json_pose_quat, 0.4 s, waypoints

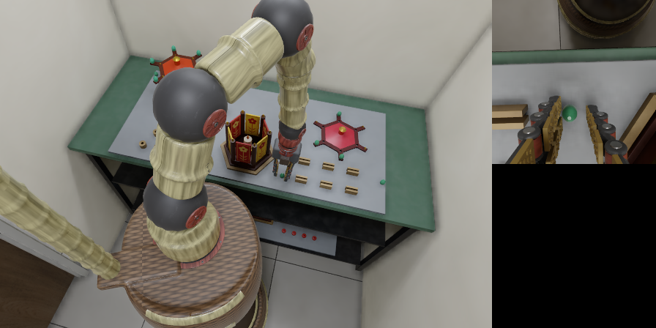R 299 -342 39, 0 0 -100, 41 91 0, 29. Base. Camera -259 -82 1039, 52 -11 -84, -19 -98 2
{"arm": {"position": [0.299, -0.342, 0.039], "rotation": [0.001, 0.207, 0.978, 0.002], "gripper": 0.029}, "base": [0.000, 0.000, 0.000]}

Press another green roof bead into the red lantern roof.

{"arm": {"position": [0.299, -0.342, 0.038], "gripper": 0.000}}
